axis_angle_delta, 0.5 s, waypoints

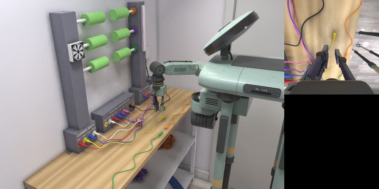R 517 -93 87, -2 -4 -100, -100 -5 2, 19. Base. Camera -66 1091 753, 46 -79 -40, -87 -49 -3

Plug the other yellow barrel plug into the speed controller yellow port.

position: -0.9 -2.6 -2.5; rotation: 0.17 -0.17 -0.97 7.6
base: 0.0 0.0 0.0
